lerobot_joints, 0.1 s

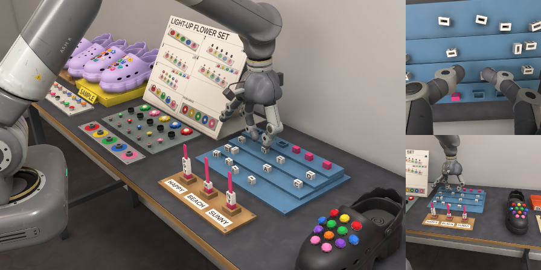R joints -3 34 15 91 -28 67 -104, 635 137 84, -1 0 -100, -28 96 0, 24, tips 0 -25 176, 30 125 157, 0 23 179, -30 124 157. Torso joints 692. Base. Camera 277 -920 666, 18 87 -45, 97 -23 -7
{"j1.pos": -2.6, "j2.pos": 34.4, "j3.pos": 14.8, "j4.pos": 90.7, "j5.pos": -28.0, "j6.pos": 66.7, "j7.pos": -104.2, "grip.pos": 16, "thumb_x.pos": 0.0, "thumb_y.pos": -24.7, "thumb_z.pos": 176.4, "index_x.pos": 30.3, "index_y.pos": 124.9, "index_z.pos": 156.7, "middle_x.pos": 0.0, "middle_y.pos": 22.7, "middle_z.pos": 178.5, "ring_x.pos": -30.3, "ring_y.pos": 124.4, "ring_z.pos": 157.3, "t1.pos": 691.9, "forward.pos": 0.0, "left.pos": 0.0, "turn_left.pos": 0.0}

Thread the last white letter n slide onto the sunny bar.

{"j1.pos": -4.4, "j2.pos": 38.9, "j3.pos": 15.8, "j4.pos": 85.6, "j5.pos": -29.8, "j6.pos": 67.0, "j7.pos": -107.2, "grip.pos": 16, "thumb_x.pos": 0.0, "thumb_y.pos": -24.8, "thumb_z.pos": 176.3, "index_x.pos": 30.3, "index_y.pos": 125.2, "index_z.pos": 156.6, "middle_x.pos": 0.0, "middle_y.pos": 23.0, "middle_z.pos": 178.5, "ring_x.pos": -30.3, "ring_y.pos": 123.5, "ring_z.pos": 157.7, "t1.pos": 691.9, "forward.pos": 0.0, "left.pos": 0.0, "turn_left.pos": 0.0}
